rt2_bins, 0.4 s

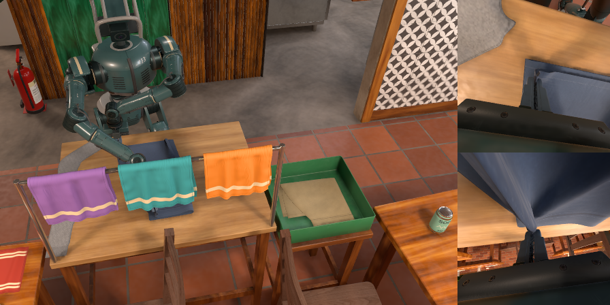R 698 -134 843, 68 0 -74, 0 100 0, 4. L 262 -145 847, -1 -1 -100, 26 96 -1, 3. Base. Camera 1823 -401 2242, -63 35 -69, 47 88 1

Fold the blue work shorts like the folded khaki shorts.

0 127 126 123 128 128 128 252 127 122 119 128 128 128 254 128 128 128
